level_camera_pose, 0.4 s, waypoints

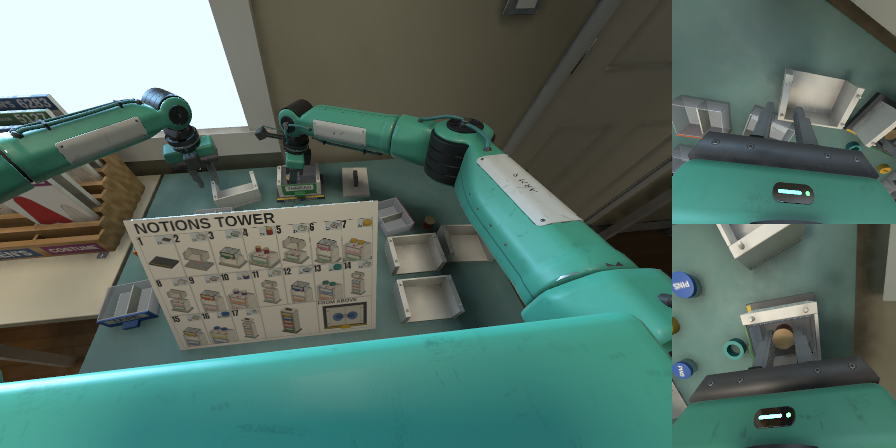R -135 543 558, -20 98 -1, -11 -1 99, 27. L -358 494 502, 0 100 -1, 93 0 38, 30. Base. Head -6 54. Camera 588, 0 81 58, 100 0 0
R466636389480598499489499599027 L411623376500600499593500538030 B500500500 E500500

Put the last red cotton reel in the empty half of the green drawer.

R466636389480598499489499599042
